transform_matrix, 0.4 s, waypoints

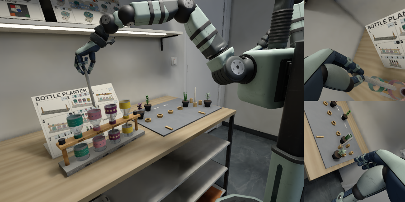R 388 -235 1133, 1 0 -100, 64 76 1, 81, tips 13 -10 103, 18 89 104, 3 90 105, -11 90 102. L 214 761 1172, 0 8 -100, -14 -99 -8, 1, tips 13 -34 103, 19 -44 105, 5 -52 106, -9 -34 49. Base. Camera -463 679 1218, 93 -24 -28, -27 -96 -5
right matrix: -0.764 0.645 0.007 0.388 0.645 0.764 0.001 -0.235 -0.005 0.005 -1.000 1.133; gripper: 0.081; thumb: 0.013 -0.010 0.103; index: 0.018 0.089 0.104; middle: 0.003 0.090 0.105; ring: -0.011 0.090 0.102
left matrix: 0.990 -0.139 -0.002 0.214 -0.138 -0.987 0.078 0.761 -0.013 -0.077 -0.997 1.172; gripper: 0.001; thumb: 0.013 -0.034 0.103; index: 0.019 -0.044 0.105; middle: 0.005 -0.052 0.106; ring: -0.009 -0.034 0.049
base: 0.000 0.000 0.000

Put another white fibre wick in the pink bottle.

right matrix: -0.764 0.645 0.007 0.388 0.645 0.764 0.000 -0.235 -0.005 0.005 -1.000 1.133
left matrix: 0.989 -0.141 -0.036 0.217 -0.136 -0.983 0.122 0.757 -0.052 -0.116 -0.992 1.067; gripper: 0.000; thumb: 0.013 -0.041 0.100; index: 0.019 -0.043 0.105; middle: 0.005 -0.047 0.103; ring: -0.009 -0.034 0.050
